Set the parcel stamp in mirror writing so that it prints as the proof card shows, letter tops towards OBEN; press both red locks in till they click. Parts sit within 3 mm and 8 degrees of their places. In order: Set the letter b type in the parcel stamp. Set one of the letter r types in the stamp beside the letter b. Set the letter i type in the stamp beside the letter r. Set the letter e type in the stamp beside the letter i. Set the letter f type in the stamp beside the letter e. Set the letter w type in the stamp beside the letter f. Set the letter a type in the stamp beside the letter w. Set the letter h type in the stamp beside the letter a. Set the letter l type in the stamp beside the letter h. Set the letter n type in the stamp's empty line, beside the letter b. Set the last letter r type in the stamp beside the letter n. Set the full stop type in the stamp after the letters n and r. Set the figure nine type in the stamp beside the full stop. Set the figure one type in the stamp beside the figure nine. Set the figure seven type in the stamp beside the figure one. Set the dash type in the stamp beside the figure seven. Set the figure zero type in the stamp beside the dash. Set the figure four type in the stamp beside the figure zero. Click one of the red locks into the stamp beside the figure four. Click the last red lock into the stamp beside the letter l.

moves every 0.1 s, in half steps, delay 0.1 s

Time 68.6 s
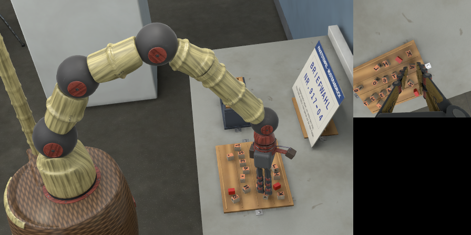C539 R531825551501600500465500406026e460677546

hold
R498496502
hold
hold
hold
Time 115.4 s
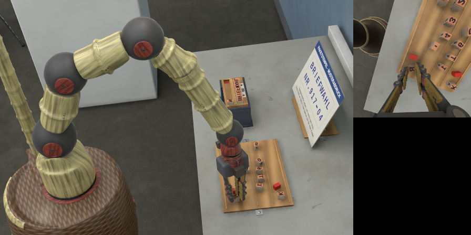C539 R505832550501600500590499544022e453671546

hold
R498496500500500500492
R498490500
R498478500
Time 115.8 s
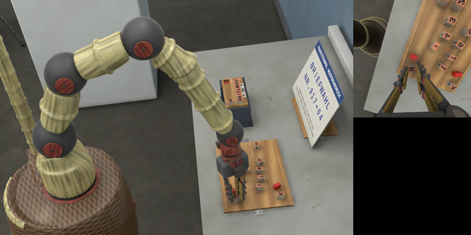C539 R505831550501600500590499544021e452671546

R497460504
R497446514
R501438535500490500500
R502438562500472500500
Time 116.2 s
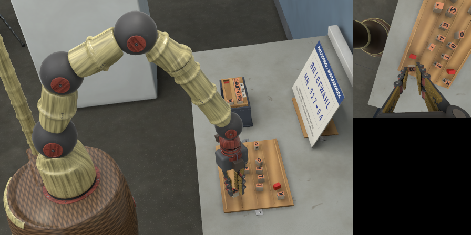C539 R505822553501600500589499546021e447665547

R505442587500452500500
R503448605500432502500
R505452615500420502500
R504458617502414502500
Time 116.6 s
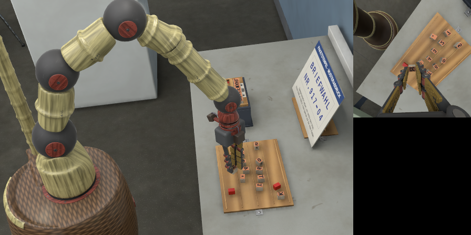C539 R506811573501600499561500579021e442660557

R504462617502414500500
R504468619502416500500
R506470622502416500500
R506472622502414500500
